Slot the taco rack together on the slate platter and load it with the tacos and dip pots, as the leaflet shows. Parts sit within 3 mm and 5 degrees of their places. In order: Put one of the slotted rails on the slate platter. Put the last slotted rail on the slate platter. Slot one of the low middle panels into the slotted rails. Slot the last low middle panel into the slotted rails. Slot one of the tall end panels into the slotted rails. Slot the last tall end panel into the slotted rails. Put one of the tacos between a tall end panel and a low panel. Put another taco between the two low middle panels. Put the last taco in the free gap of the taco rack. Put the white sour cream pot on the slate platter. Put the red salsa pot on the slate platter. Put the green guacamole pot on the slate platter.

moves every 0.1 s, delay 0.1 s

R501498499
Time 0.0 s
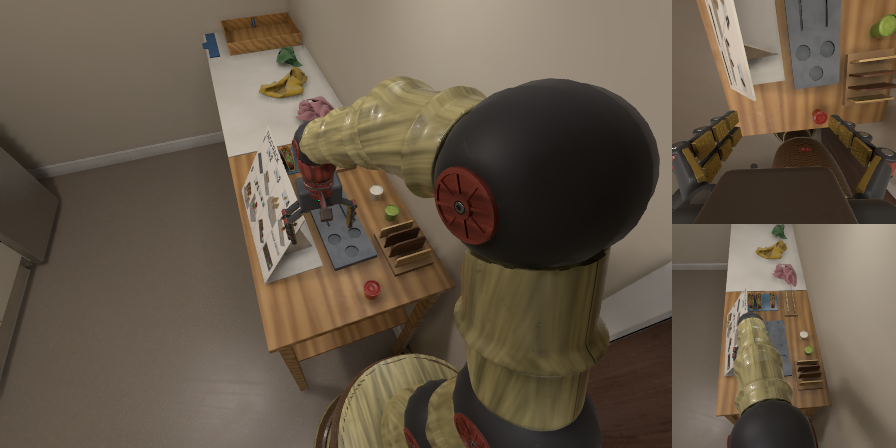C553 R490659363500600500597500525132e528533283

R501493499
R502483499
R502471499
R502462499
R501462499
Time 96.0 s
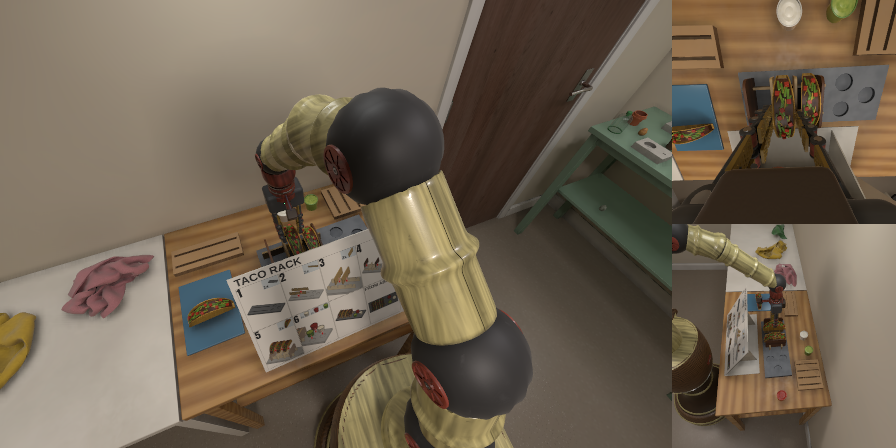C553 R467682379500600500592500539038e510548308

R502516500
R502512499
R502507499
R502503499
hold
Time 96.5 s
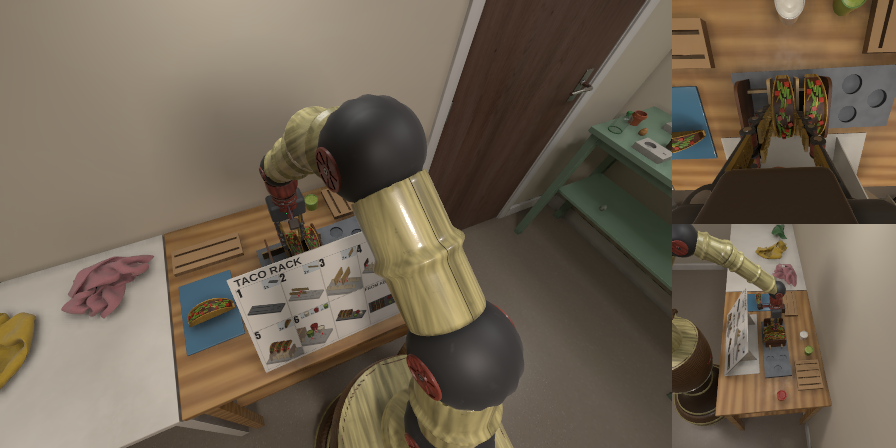C553 R468690379500600500592500539038e508552311

hold
R501499500500500500504
hold
hold
hold
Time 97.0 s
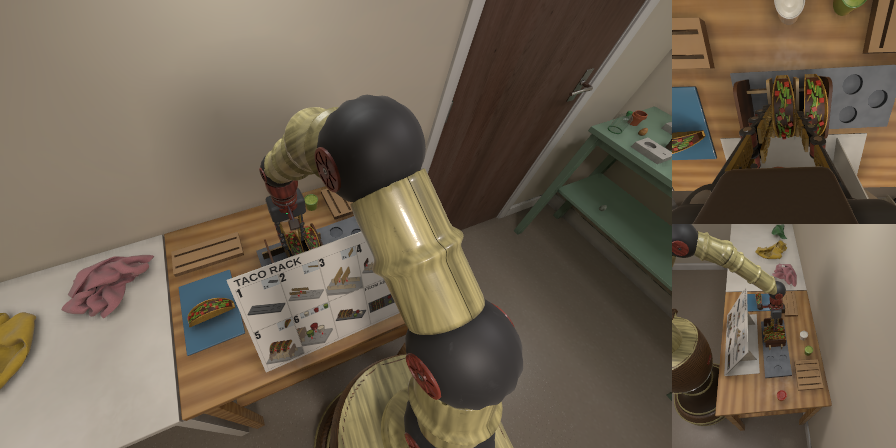C553 R467691380500600500592500539038e508552311

hold
R502498499
hold
hold
hold
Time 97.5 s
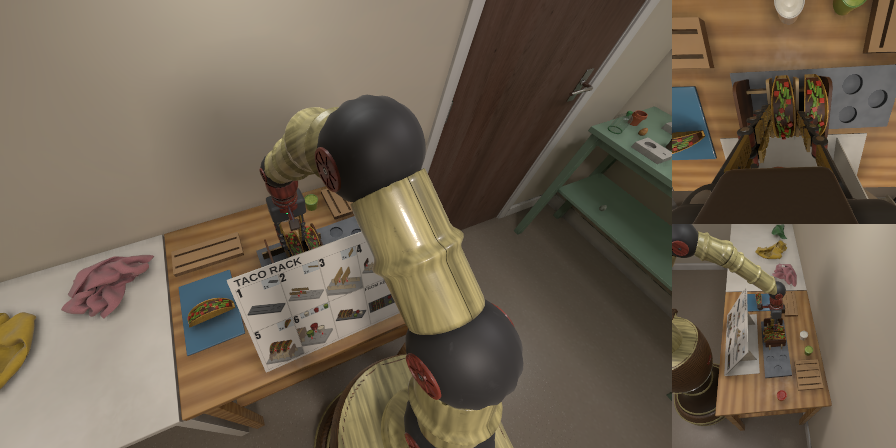C553 R468691380500600500592500539042e508552311

R499488498500501500500
R497477495500503500500
R490471490501508500500
R483475483500514500504
R477482480500517500500
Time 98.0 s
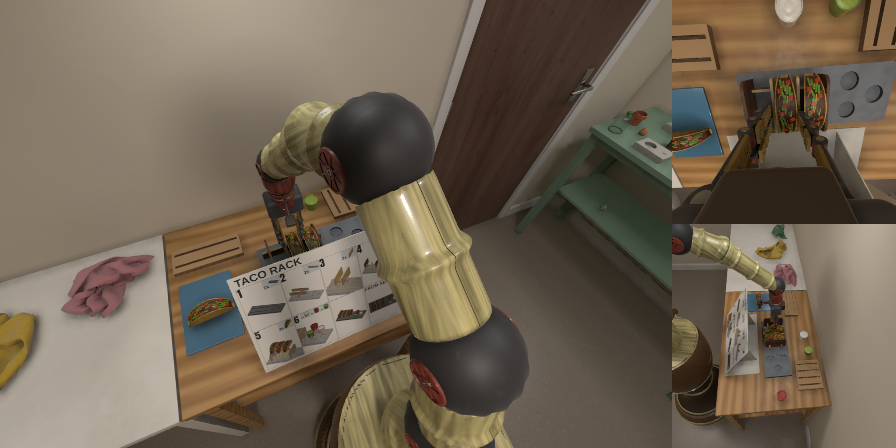C553 R466684378500600500594500535042e509549307

R475488479500519500500
R475494478500519500500
R475496478500520501500
R476499478499520501500
R476501478499520501500
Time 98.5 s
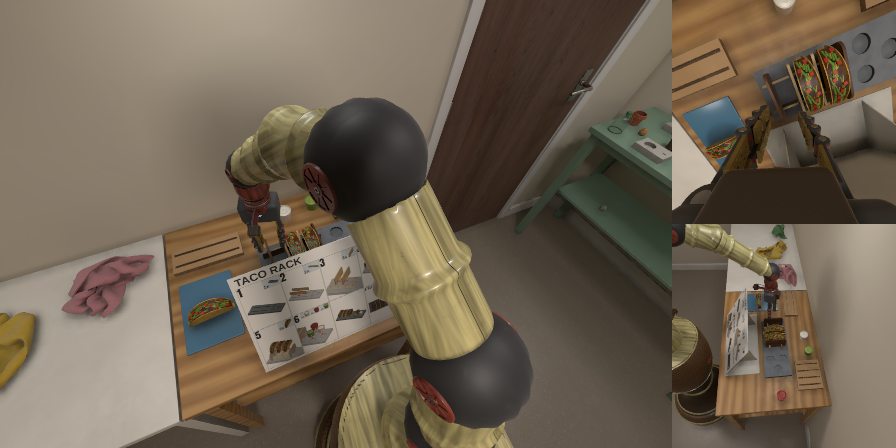C553 R453679368501600501600499503046e506547301

R475503478500519501500
R475504478500519501500
R475504478500519501500
R476505478500519501500
R476506478500519501500
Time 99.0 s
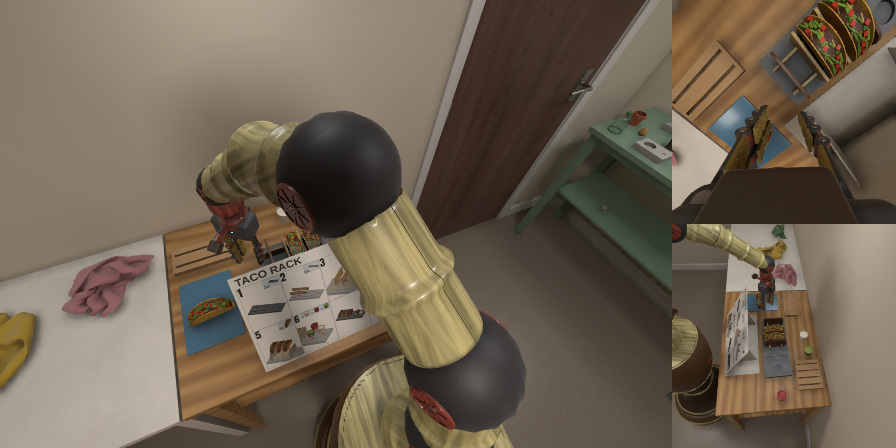C553 R440681358500600500595500469046e500548298

R476507477499520500500
R476508477499520500500
R475509478500519501500
R476510478500519501500
R476510478500519501500
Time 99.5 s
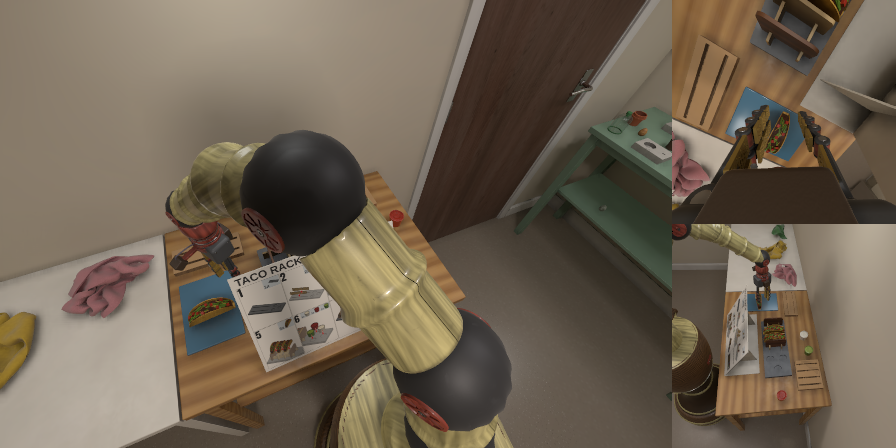C553 R427686347501600500579499439046e492551295

R476511478500519501500
R476513478500519501500
R477514479500518501500
R479515481500517501500
R485514486500513501500
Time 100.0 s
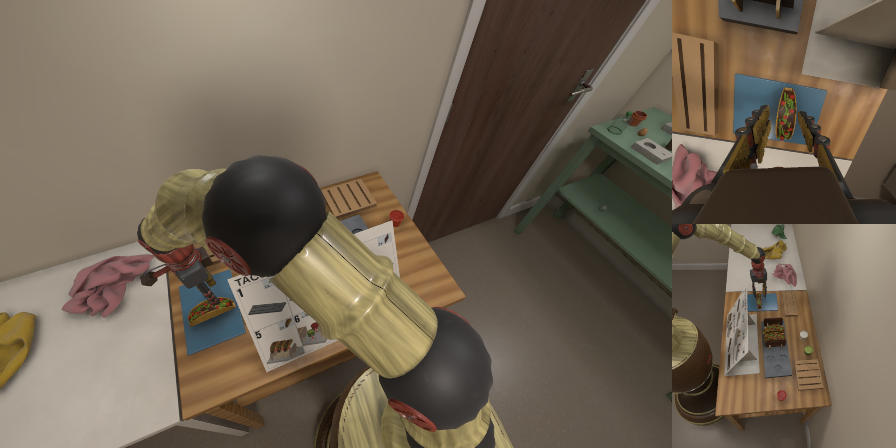C553 R414693337501600500555500416046e483556293

R491511491500508501500
R497505496
hold
hold
hold
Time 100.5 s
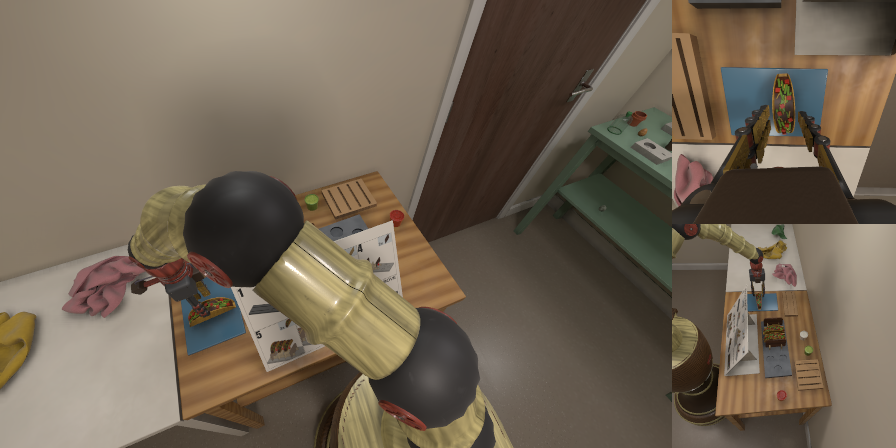C553 R410698333500600500544500410046e479559293

hold
R502505500
R503510500
R504512500
R502508500
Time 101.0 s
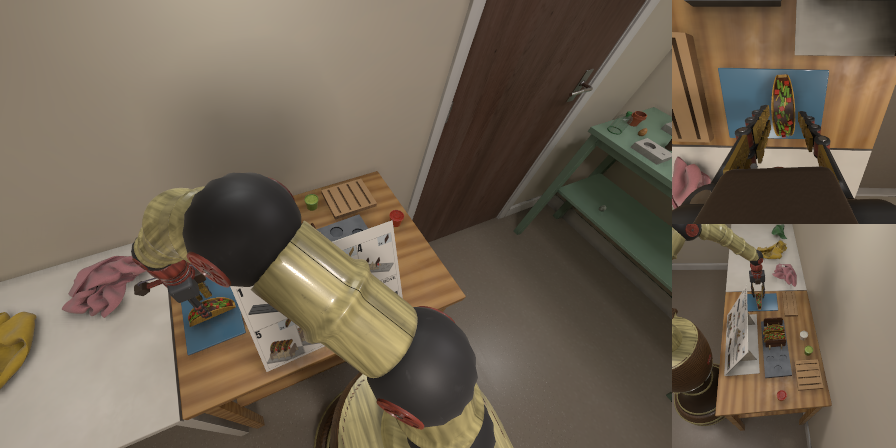C553 R410701333500600500544500410046e478560293

hold
hold
hold
R501498499500500500490
R501499499
hold
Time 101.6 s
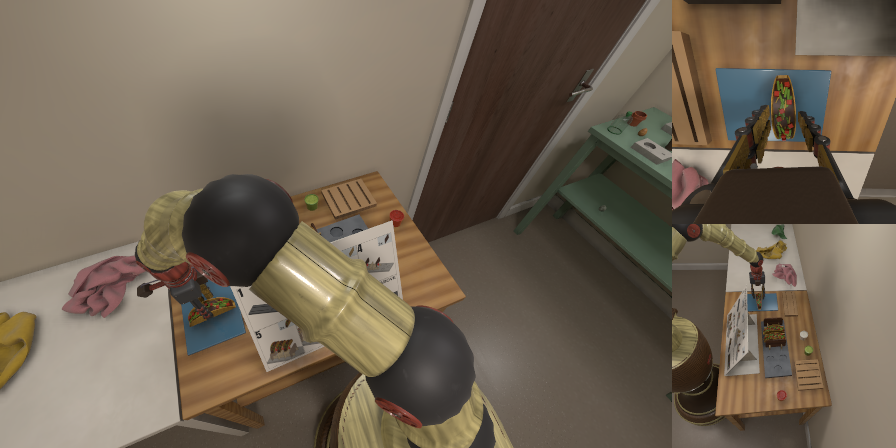C553 R410703333500600500544500410046e477561294

hold
hold
hold
hold
hold
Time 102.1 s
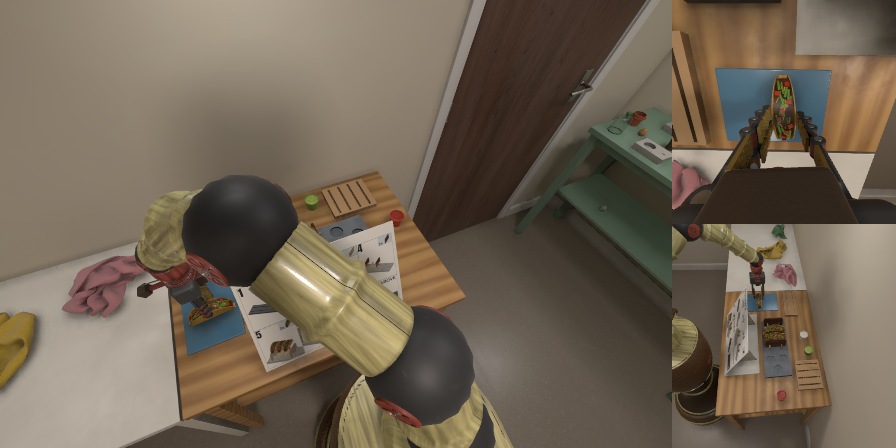C553 R410703333500600500544500410038e477561294

R502487499
R502475499
R501465500
R502467499
R501478500
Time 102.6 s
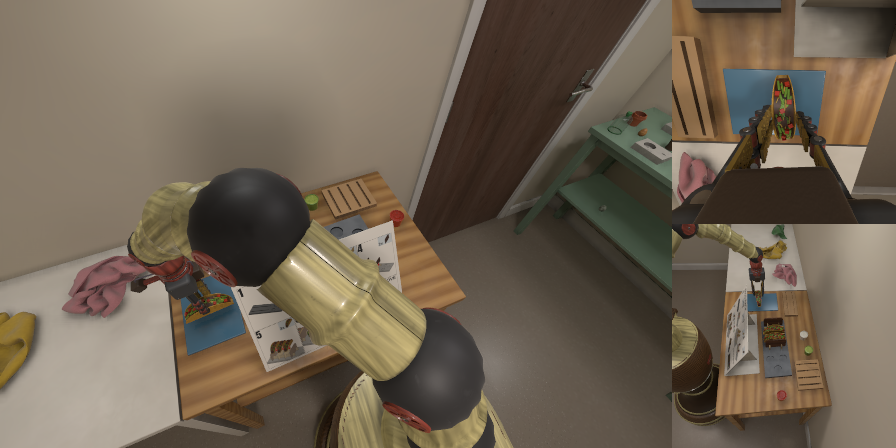C553 R410694333500600500544500410038e481558292

R501491499
hold
hold
hold
R506495503500496500500
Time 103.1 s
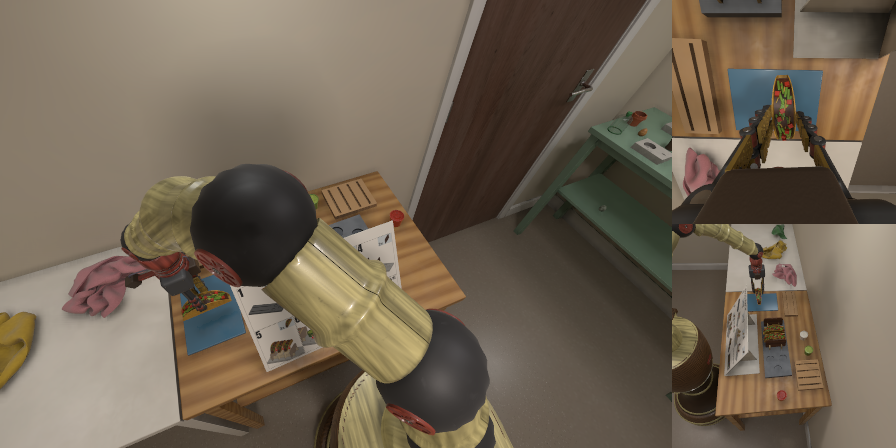C553 R410691333500600500544500410038e482556291

R510492507500492500500
R516489513500486500500
R520488517500482500500
R522488519500480500500
R522488519500480500500
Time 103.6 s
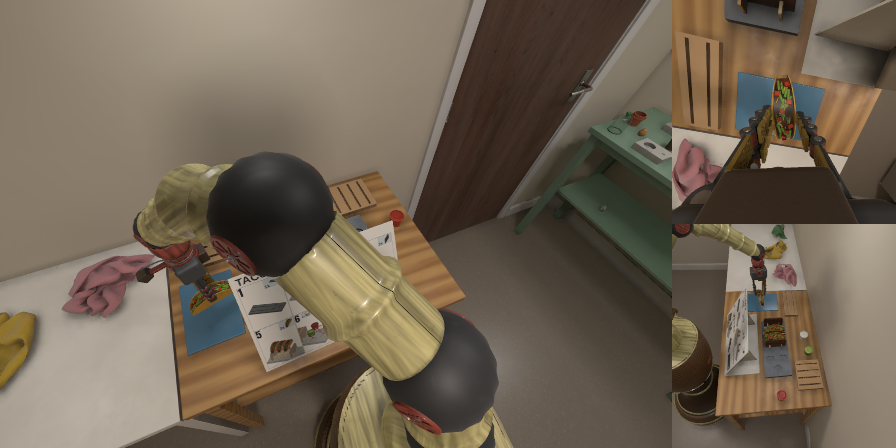C553 R416687339500600500561500421038e486553292

R522488518500480500500
R523489519500480500500
R523489519501480500500
R522489519501479500500
R522490519500479499500
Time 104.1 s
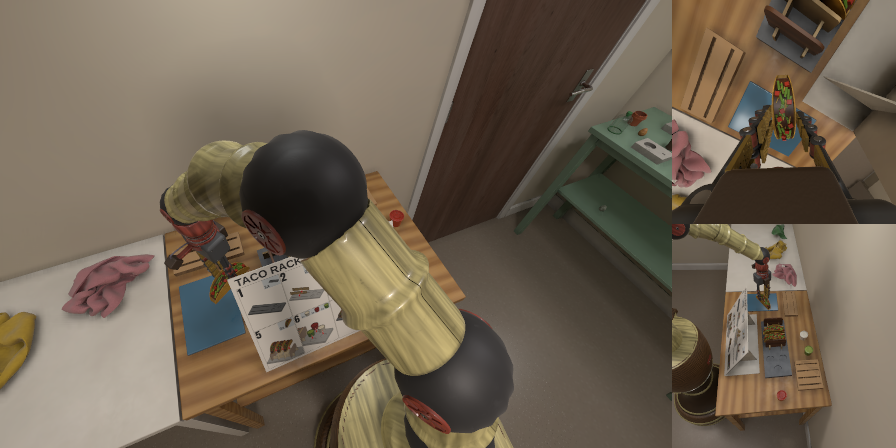C553 R427682348499600500585501447038e493550295

R522490519500480499500
R522490519500480500500
R523490519501480500500
R523491519501480500500
R523492518501480499500
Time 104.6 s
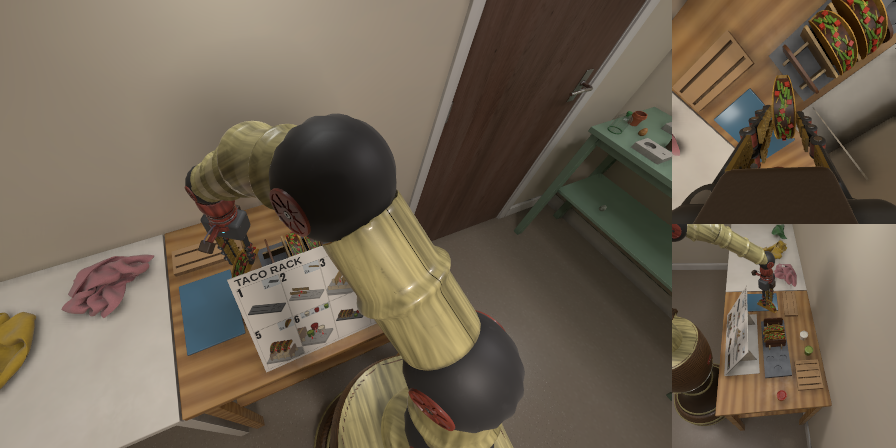C553 R438678358499600500598501481038e499548297

R522492519500479499500
R522493519500479500500
R522495520500480500500
R523496518501480500500
R521499518501481500500
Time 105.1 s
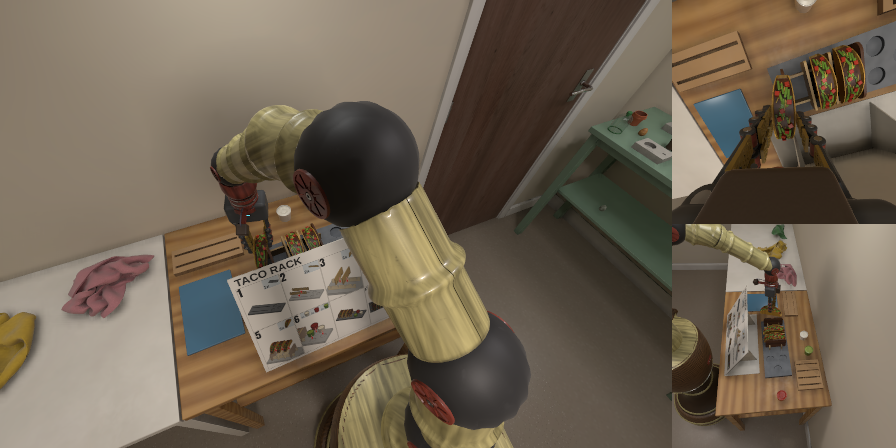C553 R448676368500600500599500516038e504547300

R520502516500482500500
R515507512500487499500
R509509507501492499500
R505506502501496500500
Re495501506
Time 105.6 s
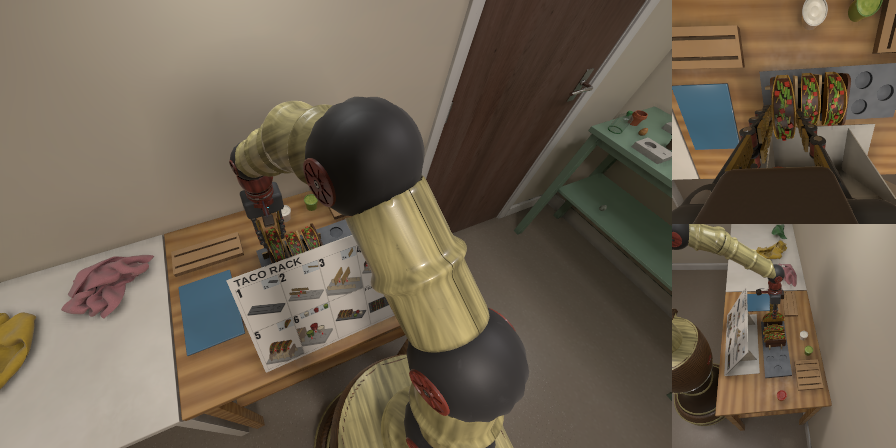C553 R455679374500600500592500539038e506548304

R502498499500500500500
hold
hold
R501507499
R502517499
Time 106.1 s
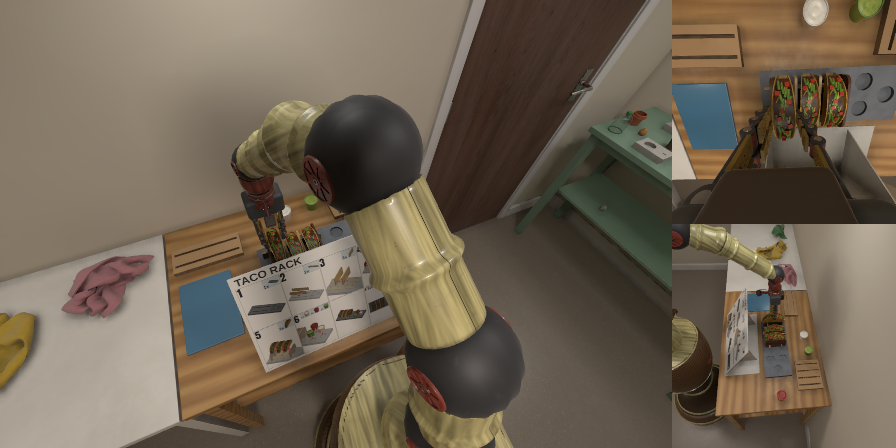C553 R455680374500600500592500540038e506548305

R502523499
R502521500
R501516500
R502512499
R502507499
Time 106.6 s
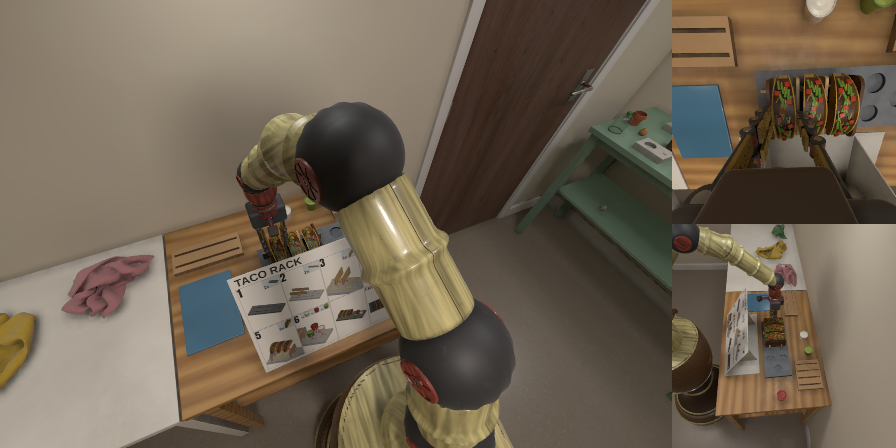C553 R456690374500600500592500539038e503552308

R503503499
R502500499
hold
hold
R501499499500500500504
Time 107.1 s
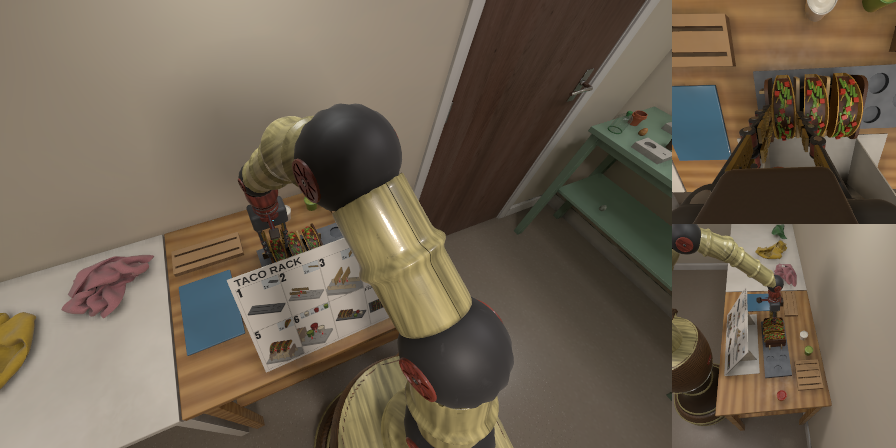C553 R456692374500600500592500539038e502553310

hold
hold
hold
hold
hold
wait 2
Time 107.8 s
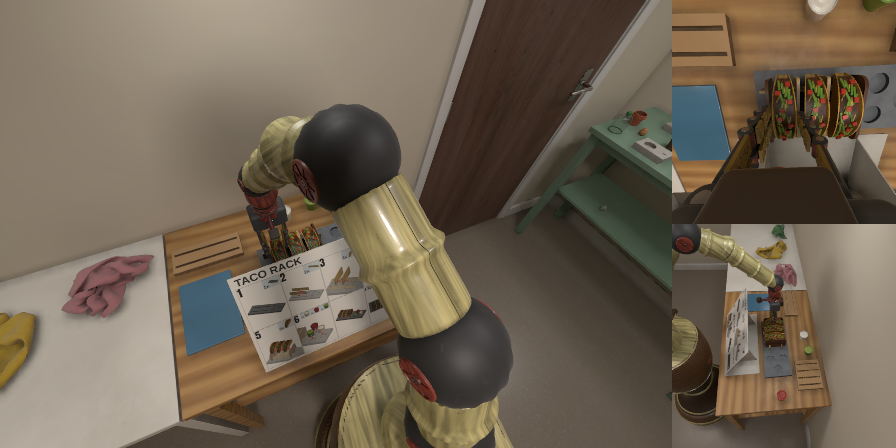C553 R456692374500600500592500539042e502553310

R502489500
R501481503
R500478514
R500485526500500500524
R499495542
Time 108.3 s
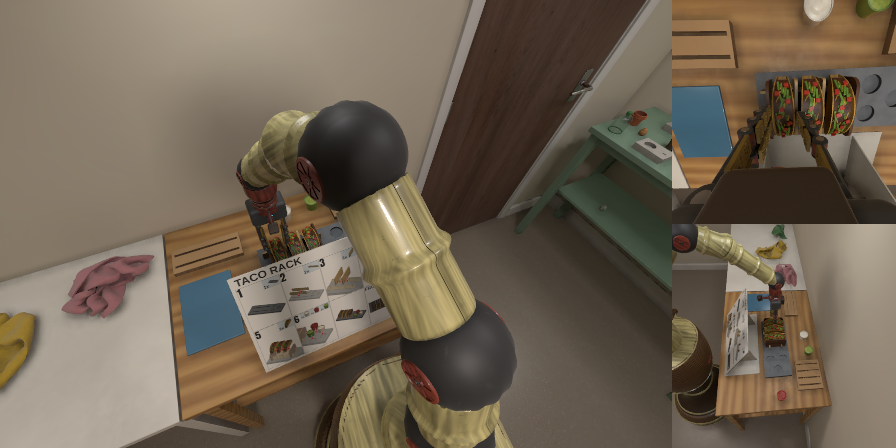C553 R456687376500600500592500539042e504552309

R498504551
R498512554
R498515553
R499518551
R498519550
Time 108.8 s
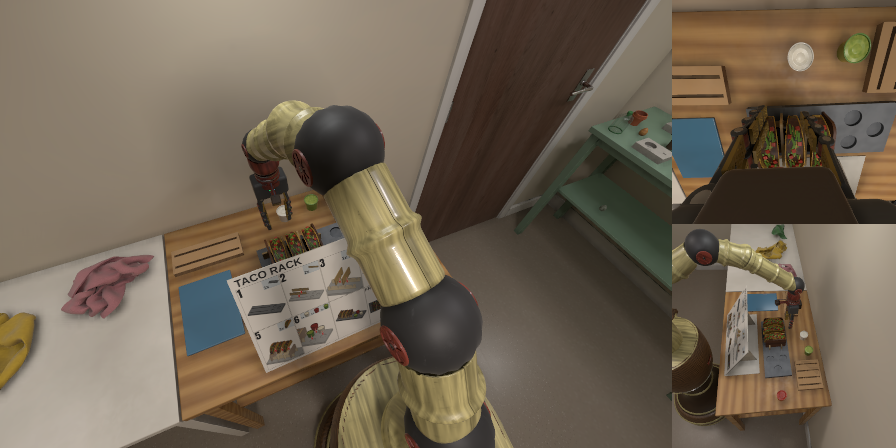C553 R455690400500600499592500539058e500563324

R498523546501499501500
R499524540
R500521527
R500515515502500500500
R500507505
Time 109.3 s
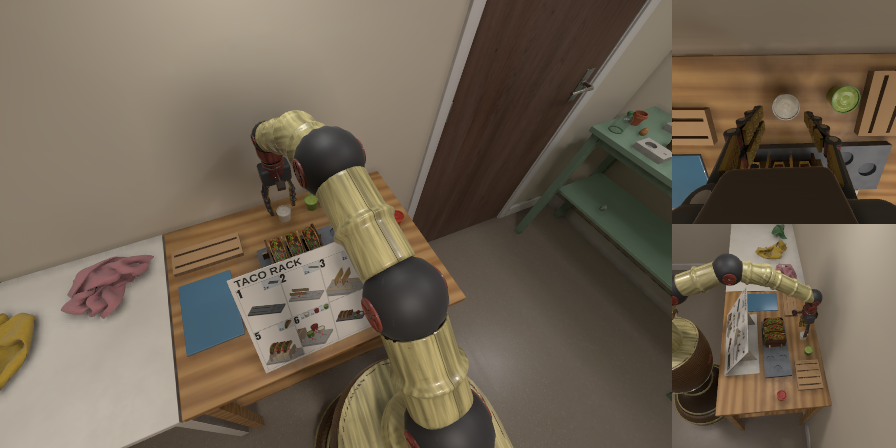C553 R454702421500600498592501540066e497582339

hold
hold
hold
hold
R502508499
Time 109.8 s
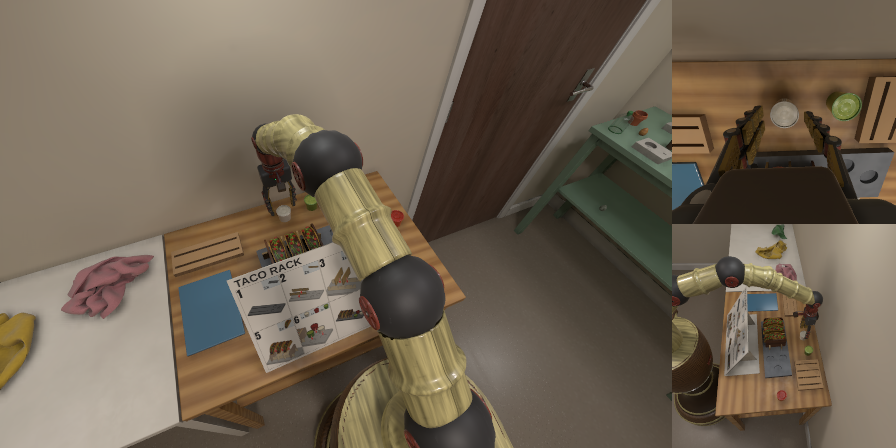C553 R454704423500600500592500540066e496584340

R503516499
R503519499
R502513500500500501478
R501507499
R502502498
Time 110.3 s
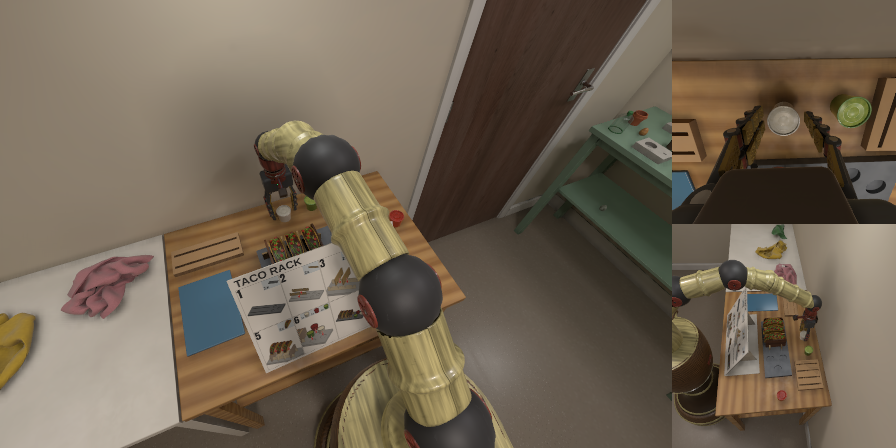C553 R454711423500600500592500540066e496587342

R501499499
hold
hold
hold
hold
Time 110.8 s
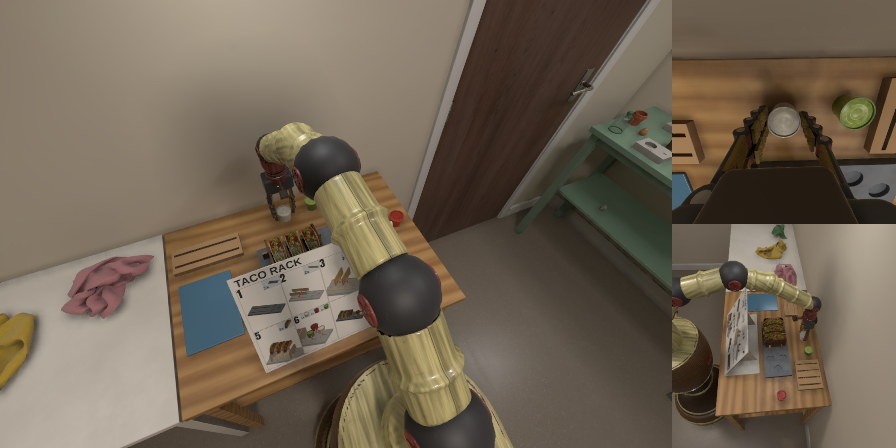C553 R454712423500600500592500540050e496588342

hold
R501498499500500500494
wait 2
R502486499
R502474499
R501465500
R501468498
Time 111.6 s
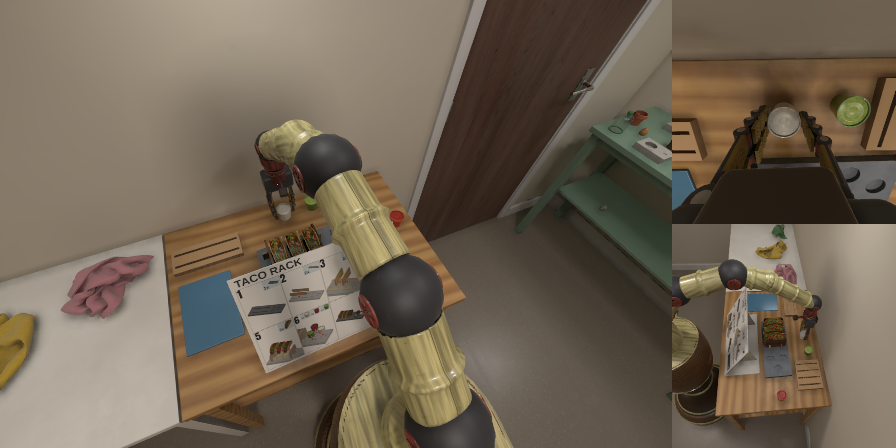C553 R454708423500600500592500540049e497585340

R501479499
R501490499
hold
hold
hold
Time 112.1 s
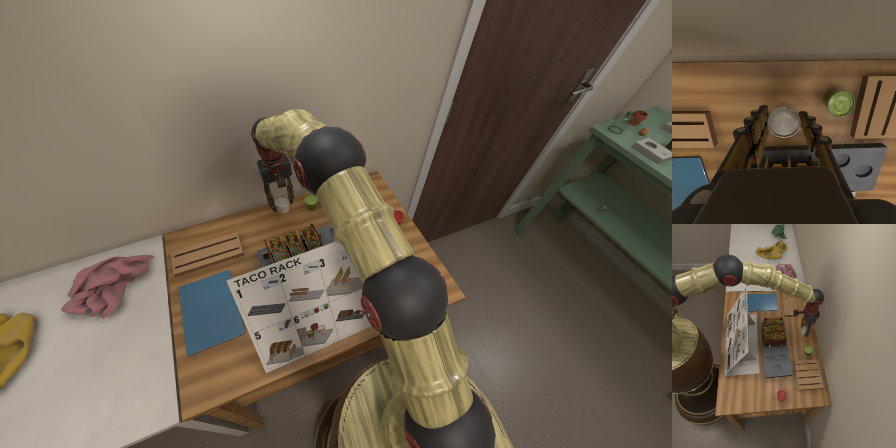C553 R454700423500600500592500540049e497581339

R510494496
R520492493500501500500
R535490489499502500500
R545491485498502499500
R551493483497502499500
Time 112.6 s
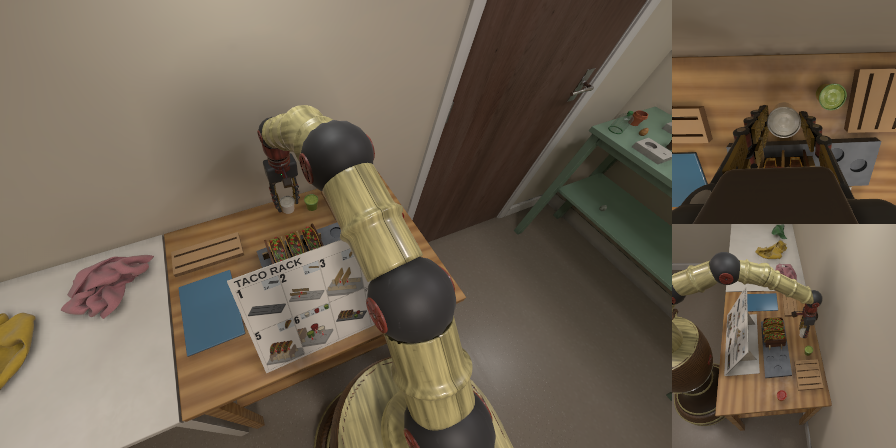C553 R461698421500600499592500539049e502577337

R552495483497502499500
R553497483497503498500
R553498483497503498500
R553499483
R553501483497502499500
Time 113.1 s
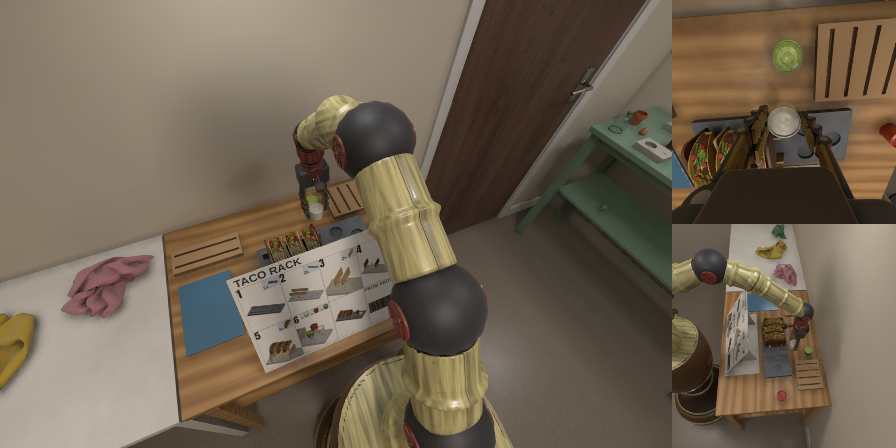C553 R486696412501600495594501535049e514567333

R553503483497503498500
R551506484497503498500
R547510485498502498500
R541513486498502499500
R528514490
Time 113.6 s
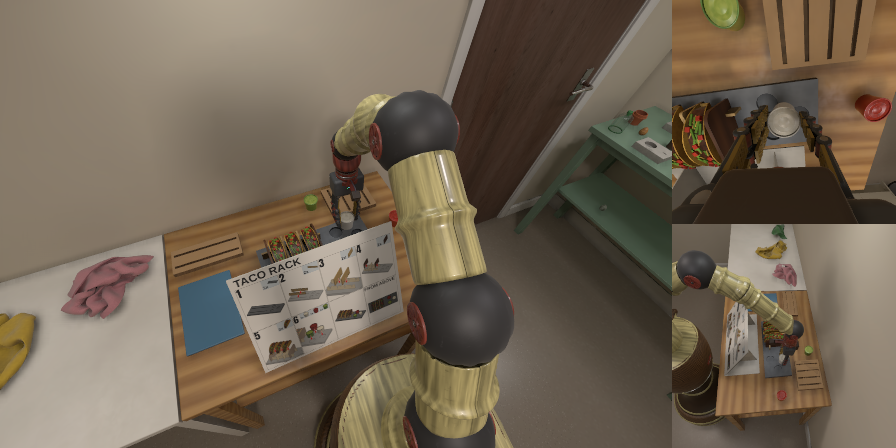C553 R511699404502600491595501531049e525562331

R515512495
R506508497500500499500
hold
R500498499
hold
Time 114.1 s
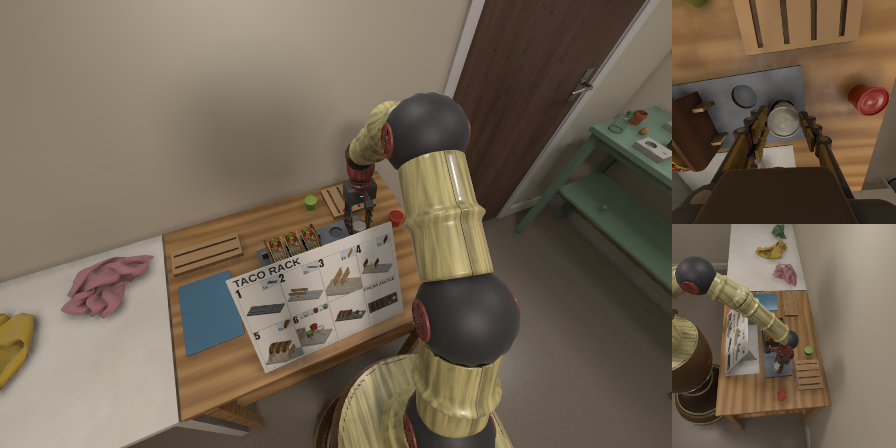C553 R519705402503599490595500530049e528564332

hold
hold
R500502499
R500506499
R500506499
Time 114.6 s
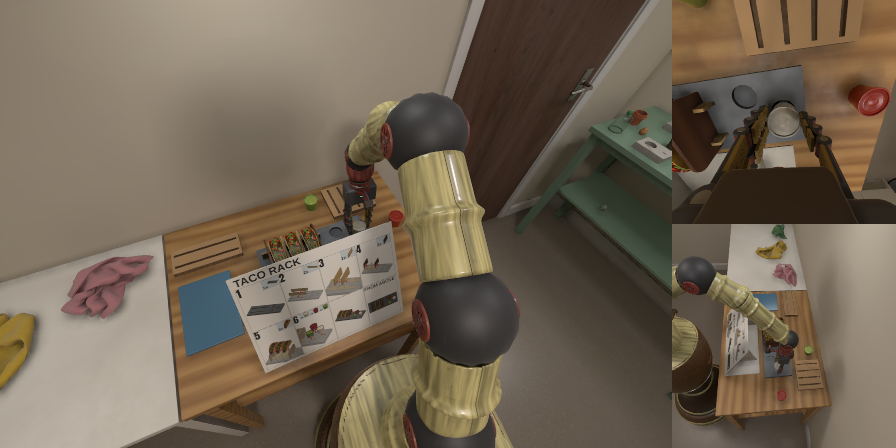C553 R518706402503599490595500530049e528564332

R500504501
R500502500503500501500
R501503497506500502500
R502502496508500502500
R502503496507500502500
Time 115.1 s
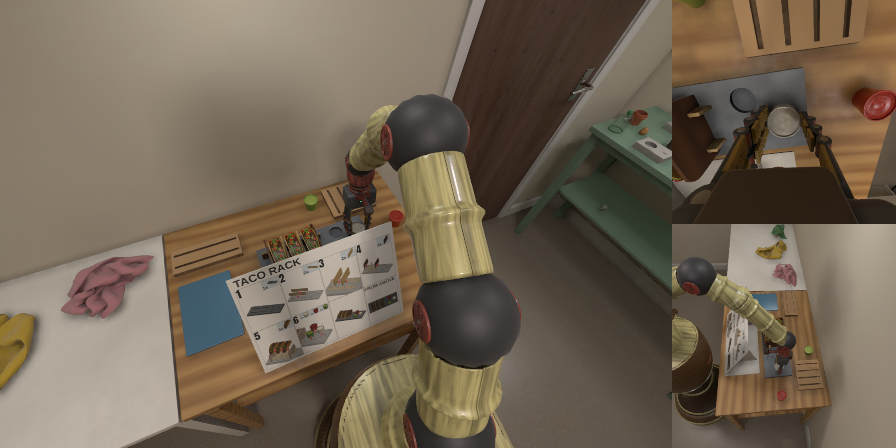C553 R518709401502600495595500530049e528564332

hold
hold
hold
R501500499500500500514
R501499499500500500511
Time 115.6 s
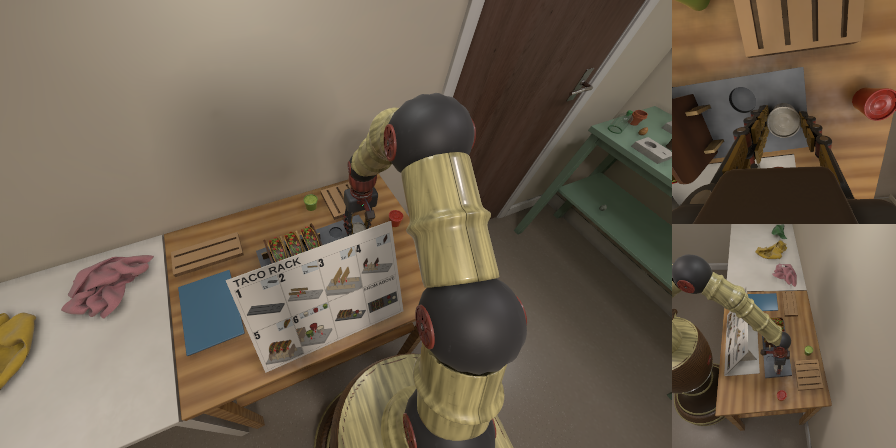C553 R518709402500600500595500530049e529563331

hold
hold
hold
hold
hold
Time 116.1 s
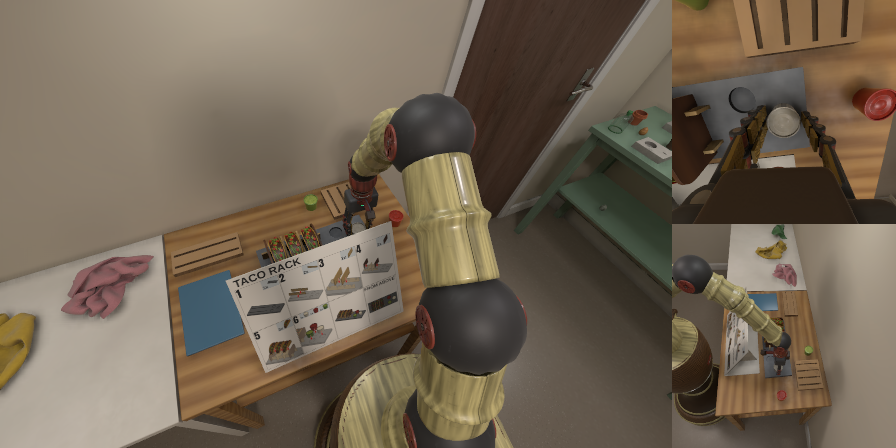C553 R518710401500600500595500530060e529563330

hold
hold
R501488499
R503476500
R510464503501501500500
R520462507500502500506
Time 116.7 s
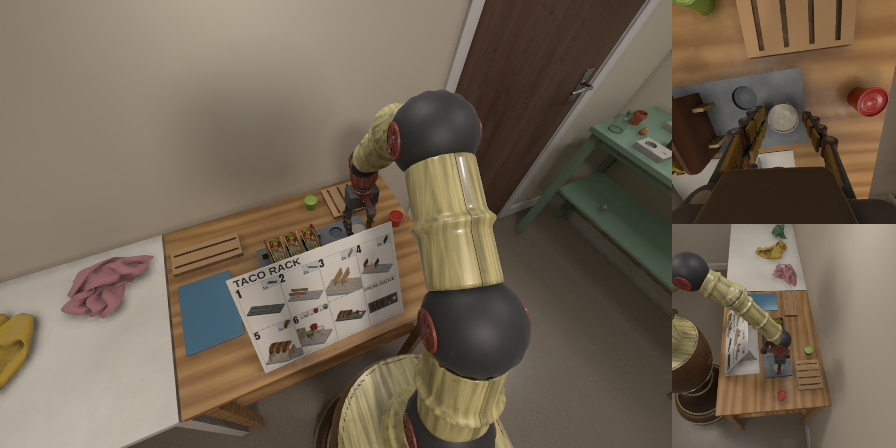C553 R519704401500600500595500530060e529561328

R533470514500503500500
R545483521500504500500
R551498523499504500500
R552506524500504500500
R548514521500504500500
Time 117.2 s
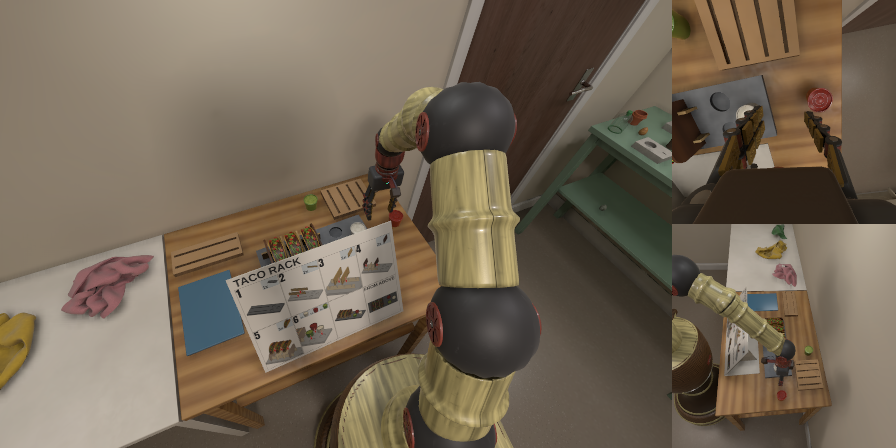C553 R538695410500600500597500525066e538558328

R542518517501504500500
R528519511
R515516505501501499500
R504509500
R500502499
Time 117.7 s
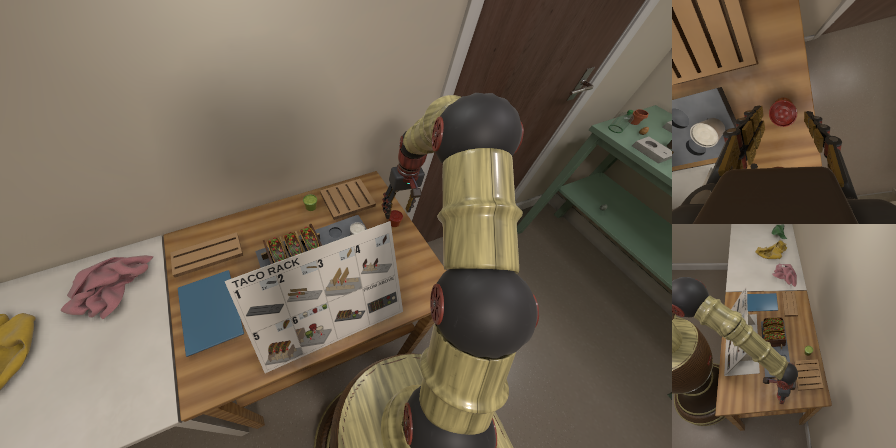C553 R553704416499600500598501520066e546566335

hold
hold
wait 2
R499499499
R498499499
hold
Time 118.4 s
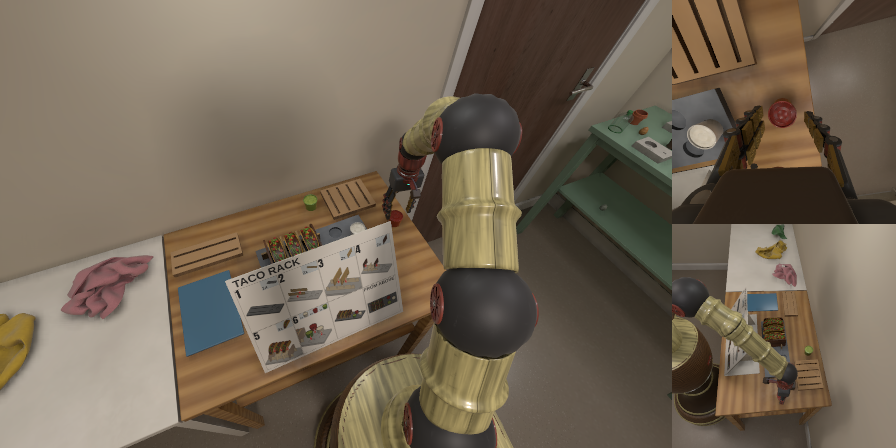C553 R553704417500600500598500520066e546567336

hold
R499498498
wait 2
R499507499
R499516499
R499519499
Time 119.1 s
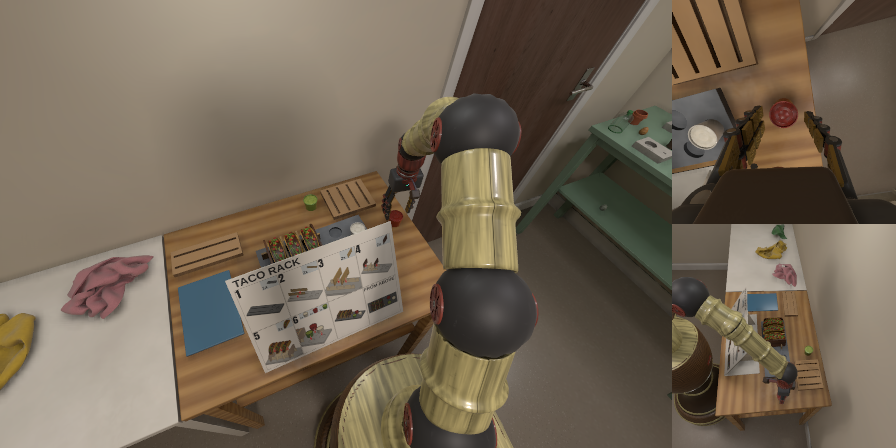C553 R552705417500600500598500520066e546567336

R500513500500500500478
R500507499
hold
hold
hold
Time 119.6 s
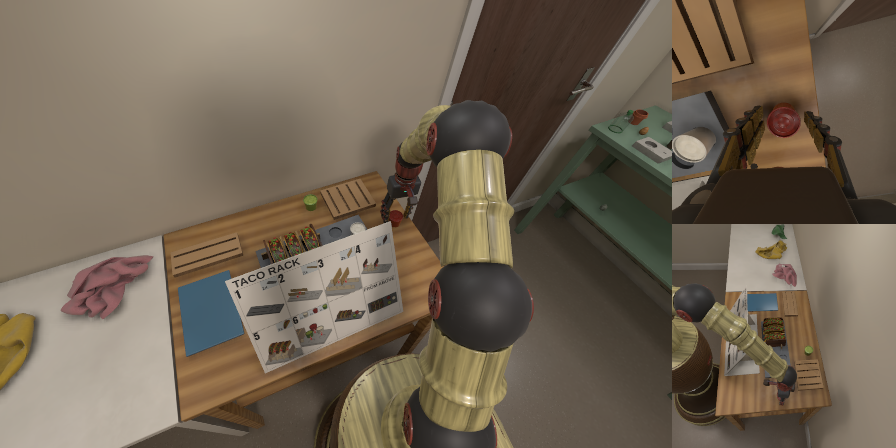C553 R552712416500600500598500520066e546571339

R499499499
hold
hold
hold
hold
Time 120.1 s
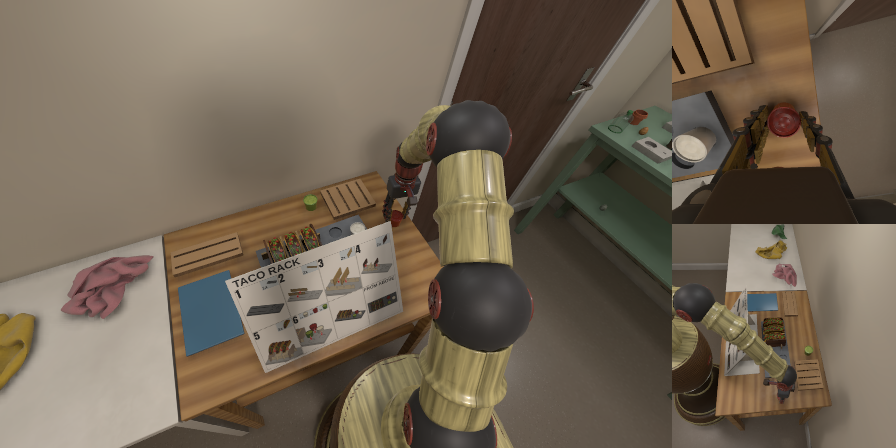C553 R552712417500600500598500520050e546571339

R500487499500500500494
R500475499
R500465499
R499467497
R499478499
hold
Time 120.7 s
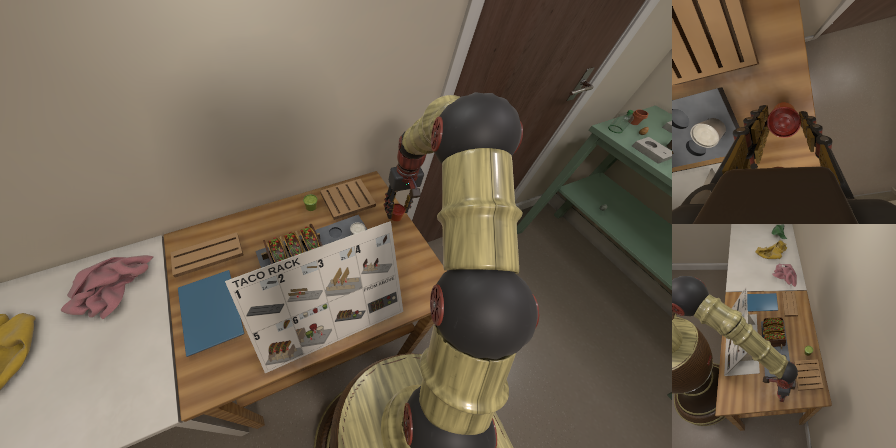C553 R552701416500600500598500520049e546565335

R500499500
hold
hold
hold
hold
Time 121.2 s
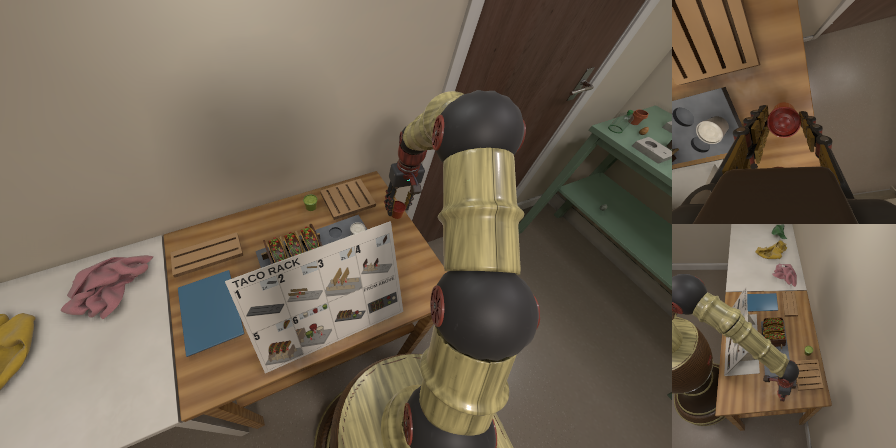C553 R552700416500600500598500520049e546564334

hold
hold
R490494496
R480490493499499499500
R465485490498498499500
R454485487497497499500
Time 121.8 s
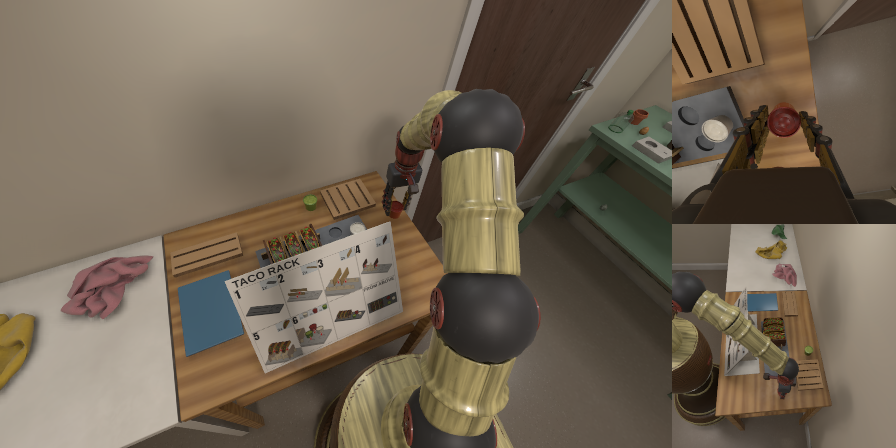C553 R549698416500600500598500521049e543563333

R447485486497497499500
R446487485497497499500
R446490485497497500500
R447494485497497500500
R447501485497497500500
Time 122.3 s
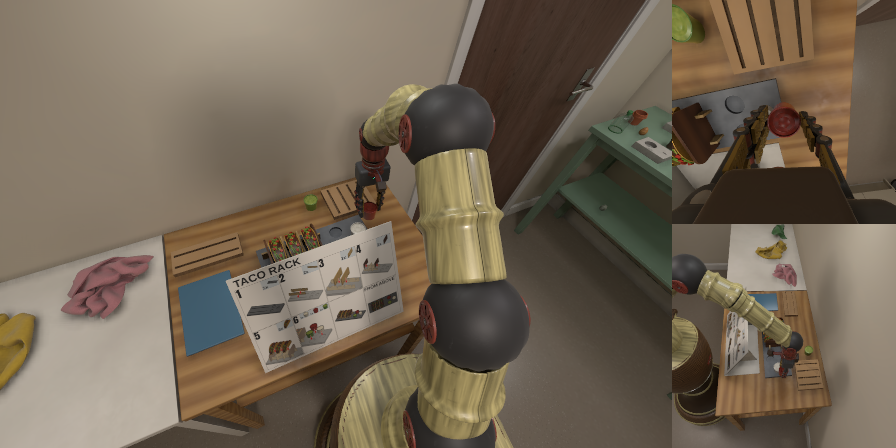C553 R524692410503600495597499526049e532559329

R449509486497497500500
R457519488497498500500
R469526491
R484526495499499501500
R495520497
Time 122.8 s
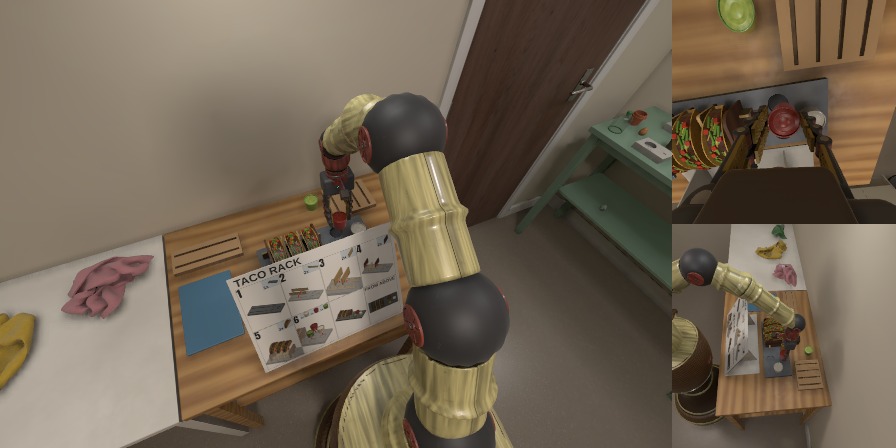C553 R501699404504599490596499529049e520564331

R500509499
hold
hold
hold
hold
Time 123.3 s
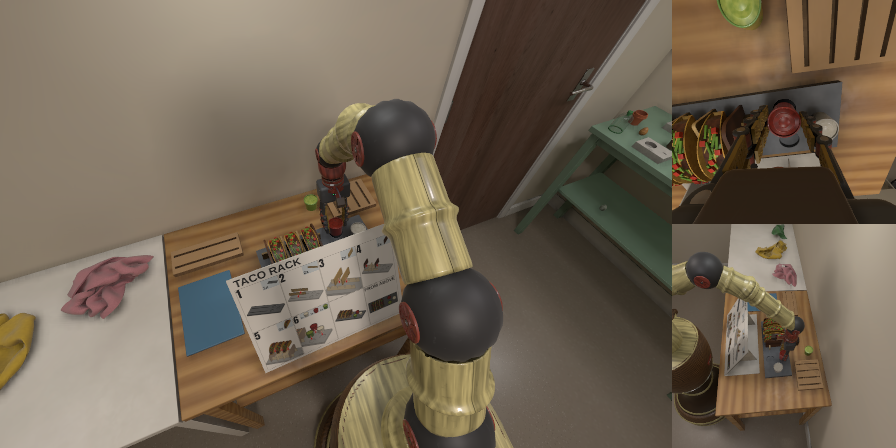C553 R499705404504599490595500530049e518567333

hold
hold
R503498500
hold
hold
R502498499
